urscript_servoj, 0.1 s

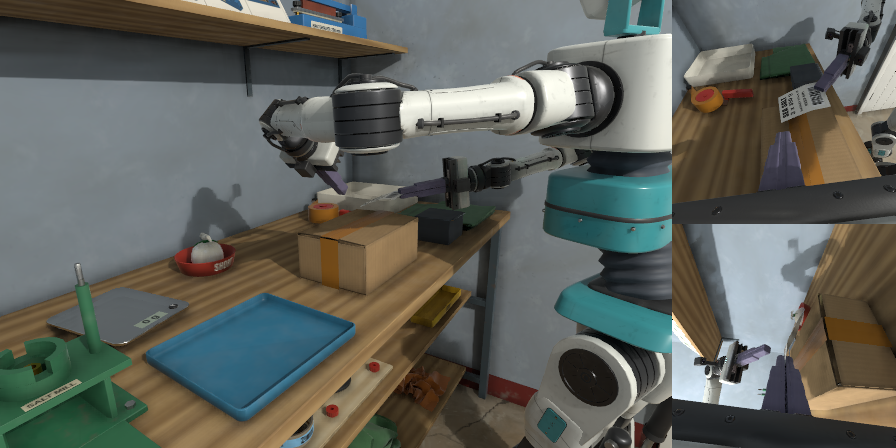R joints 63 23 -94 104 -28 -15 2, 455 186 180, 37 92 -13, -5 -12 -99, 0. L joints 73 82 -74 89 134 -67 109, 489 351 208, 30 -71 -64, -92 -40 0, 0. Torso joints 391. Base. Camera -329 864 400, 82 -50 -28, -52 -85 -3
servoj([1.0985, 0.4041, -1.6384, 1.8158, -0.4862, -0.2633, 0.0342]) # right
rq_move(254) # right
servoj([1.2694, 1.4315, -1.2959, 1.5453, 2.3436, -1.1683, 1.9023]) # left
rq_move(255) # left
set_torso([0.391])
set_base([0.000, 0.000, 0.0000])

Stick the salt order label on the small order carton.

servoj([1.1074, 0.2497, -1.6601, 1.7146, -0.4541, -0.3202, 0.0174]) # right
rq_move(255) # right
servoj([1.2689, 1.4318, -1.2959, 1.5449, 2.3455, -1.1683, 1.9007]) # left
